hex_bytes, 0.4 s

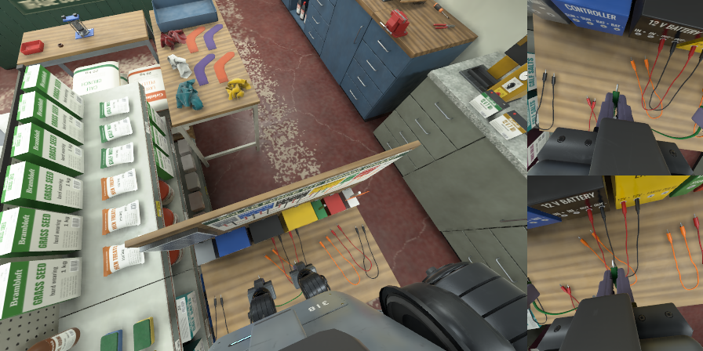R 147 853 -100, -5 99 14, 94 0 33, 11. L -12 853 -157, -5 99 15, 94 0 33, 11. Base. Camera 1061, 0 93 36, 100 0 0

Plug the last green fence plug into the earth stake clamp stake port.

7FC803801800800800FFE800800800800800800FFF8011F4807
